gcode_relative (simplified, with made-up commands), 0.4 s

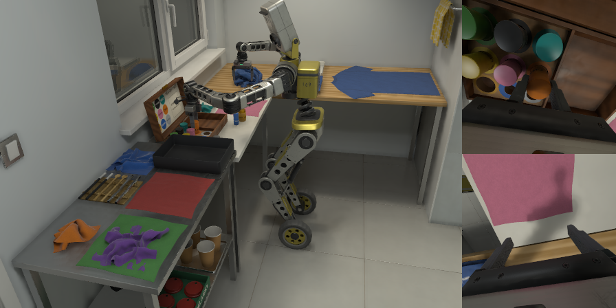R 386 -320 142, 0 0 -100, 100 0 0, 110. L 510 302 85, 0 0 -100, 0 -100 0, 41. Base. Camera -242 2148 959, 25 -84 -48, -96 -26 -5

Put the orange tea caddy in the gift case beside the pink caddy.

T2 G91 G1 X-0.1 Y0.0 Z-8.5 A0.0 B0.0 C0.0 S32.0
